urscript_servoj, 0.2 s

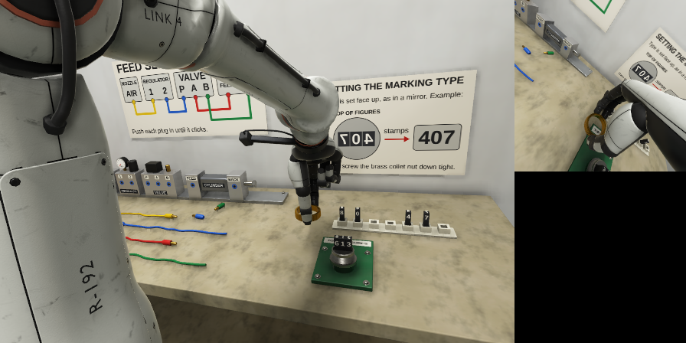R joints 21 -3 117 14 36 -45, 584 -134 998, 2 -1 -100, 100 -3 2, 50, tips 22 26 177, 34 98 178, 8 98 178, -14 61 79, -31 59 72. Torso joints 445. Base. Camera -80 -171 1331, 92 20 -33, 18 -98 -11
servoj([0.3706, -0.0478, 2.0421, 0.2359, 0.6312, -0.7858])
rq_move(161)
set_thumb([0.022, 0.026, 0.177])
set_index([0.034, 0.098, 0.178])
set_middle([0.008, 0.098, 0.178])
set_ring([-0.014, 0.061, 0.079])
set_little([-0.031, 0.059, 0.072])
set_torso([0.445])
set_base([0.000, 0.000, 0.0000])

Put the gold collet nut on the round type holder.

servoj([0.4906, -0.0405, 2.0331, 0.3902, 0.7803, -1.1899])
rq_move(189)
set_thumb([0.024, 0.051, 0.173])
set_index([0.032, 0.086, 0.175])
set_middle([0.009, 0.087, 0.174])
set_ring([-0.015, 0.060, 0.079])
set_little([-0.030, 0.059, 0.073])
